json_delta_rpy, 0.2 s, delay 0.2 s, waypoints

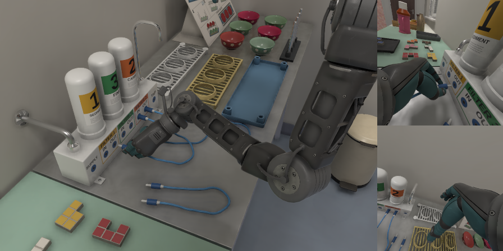R 461 -33 406, 8 5 -100, 96 -26 7, 96, tips 15 -12 123, 21 106 124, 4 106 125, -13 107 122. L 536 301 55, 72 -1 -70, -1 -100 0, 3, tips 16 -34 124, 16 -59 125, 6 -45 62, -10 -42 56. Base. Camera 94 859 737, 31 -69 -65, -91 -41 0

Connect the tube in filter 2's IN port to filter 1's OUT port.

{"right": {"position": {"x": 0.1, "y": -0.5, "z": 0.0}}, "left": {"position": {"x": 16.3, "y": 1.1, "z": -0.6}, "grip": 0.00, "thumb": {"thumb_x": 1.5, "thumb_y": -14.5, "thumb_z": -5.0}, "index": {"index_x": 2.2, "index_y": 13.7, "index_z": -5.1}, "middle": {"middle_x": -0.1, "middle_y": 0.0, "middle_z": 0.3}, "ring": {"ring_x": 0.0, "ring_y": 0.4, "ring_z": 0.1}}, "base": {"forward": 0.0, "left": -0.2, "turn_left": 0.0}}
